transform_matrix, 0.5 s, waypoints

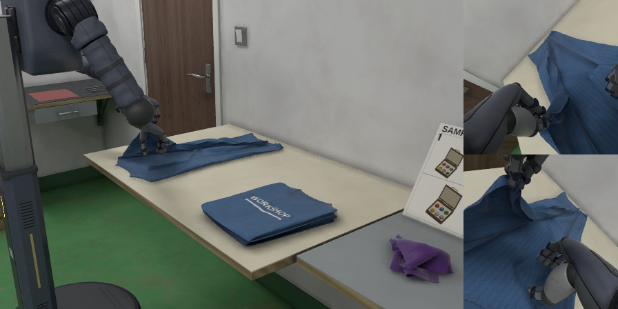R 388 -10 860, -5 -1 -100, 99 11 -5, 44, tips 15 18 124, 21 77 125, 4 77 125, -12 77 122, -27 78 110. L 466 136 928, 2 0 -100, -98 21 -2, 0, tips 15 -38 126, 22 -51 126, 3 -51 126, -13 -47 122, -28 -49 109. Base. Camera -461 -1734 1489, 55 77 -32, 81 -59 -2
right matrix: -0.107 0.993 -0.053 0.388 0.994 0.106 -0.011 -0.010 -0.005 -0.054 -0.999 0.860; gripper: 0.044; thumb: 0.015 0.018 0.124; index: 0.021 0.077 0.125; middle: 0.004 0.077 0.125; ring: -0.012 0.077 0.122; little: -0.027 0.078 0.110
left matrix: -0.213 -0.977 0.018 0.466 -0.977 0.213 -0.001 0.136 -0.002 -0.018 -1.000 0.928; gripper: 0.000; thumb: 0.015 -0.038 0.126; index: 0.022 -0.051 0.126; middle: 0.003 -0.051 0.126; ring: -0.013 -0.047 0.122; little: -0.028 -0.049 0.109
base: 0.000 0.000 0.000

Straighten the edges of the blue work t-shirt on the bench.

right matrix: -0.013 0.998 -0.067 0.390 1.000 0.013 -0.004 0.006 -0.004 -0.068 -0.998 0.836; thumb: 0.015 0.017 0.124; little: -0.027 0.079 0.110
left matrix: -0.213 -0.977 0.018 0.466 -0.977 0.213 -0.001 0.135 -0.003 -0.018 -1.000 0.928; gripper: 0.001; thumb: 0.017 -0.062 0.117; index: 0.020 -0.038 0.121; middle: 0.005 -0.045 0.123; ring: -0.013 -0.048 0.122; little: -0.028 -0.050 0.109
